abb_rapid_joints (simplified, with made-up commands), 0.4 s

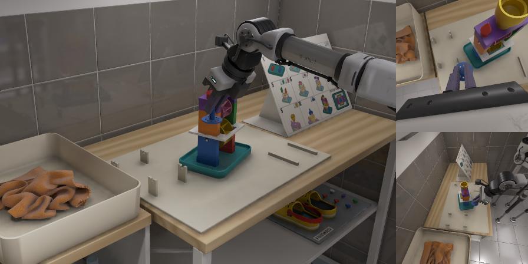R joints -107 94 80 111 80 66 4, 644 337 219, 53 -8 -84, -15 -99 0, 12. Torso joints 638. Base. Camera 28 1183 590, 57 -73 -38, -78 -62 2
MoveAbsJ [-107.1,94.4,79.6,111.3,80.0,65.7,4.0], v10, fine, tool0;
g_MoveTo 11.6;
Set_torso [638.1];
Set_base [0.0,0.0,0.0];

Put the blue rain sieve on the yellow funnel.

MoveAbsJ [-100.8,105.2,74.3,113.6,79.8,66.8,-19.0], v300, fine, tool0;
g_MoveTo 7.8;
Set_base [0.0,0.1,0.0];
